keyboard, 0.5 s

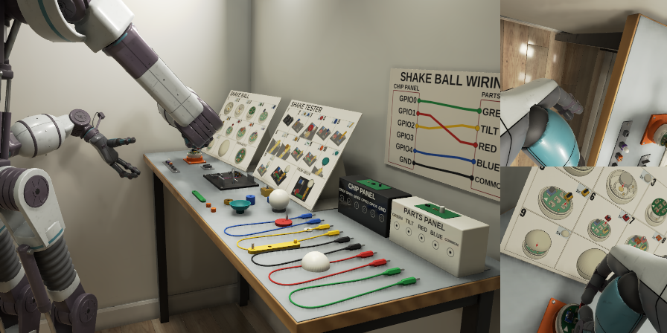R -205 373 1858, 0 100 0, 97 0 26, 0, tips 24 45 133, 27 69 136, 9 55 79. L -451 392 1791, 94 10 -33, 2 -97 -26, 119, tips 22 14 152, 30 -130 154, 6 -130 154. Base. Camera 424, 0 23 97, 100 0 0

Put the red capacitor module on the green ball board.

R> a1 f6 l1
